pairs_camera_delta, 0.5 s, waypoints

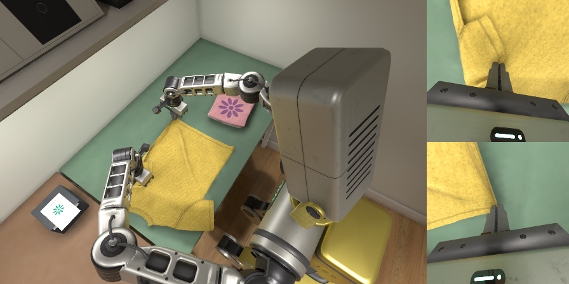R -177 -115 984, -13 42 90, -83 -55 14, 2. L -268 154 843, 2 51 86, 84 46 -29, 3. Base. Camera 1595, -2 -51 -86

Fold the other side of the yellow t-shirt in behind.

R: position x=+11 y=-5 z=-22 grip=-2 | L: position x=+6 y=-5 z=-21 rotation rx=-0.2 ry=+0.4 rz=+0.2 grip=+3 | base forward=+0 left=+0 turn_left=+0.0
